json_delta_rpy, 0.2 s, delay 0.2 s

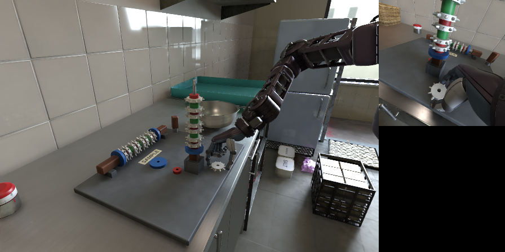R 415 -104 27, 2 46 -89, 100 -4 0, 29, tips 13 11 104, 13 68 105, 5 37 62, -8 34 56, -18 33 50. Base. Camera 284 401 372, 37 -84 -40, -92 -40 -1

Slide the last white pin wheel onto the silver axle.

{"arm": {"grip": 0.25}}
